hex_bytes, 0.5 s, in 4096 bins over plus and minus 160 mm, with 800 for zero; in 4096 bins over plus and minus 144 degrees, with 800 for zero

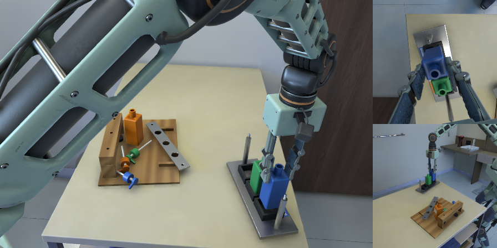R 209 480 510, 0 100 0, -98 0 -19, 41. Base. Camera 623, 1 57 82, 100 -2 0

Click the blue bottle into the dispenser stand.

7F67FF90B800800800C87800800800
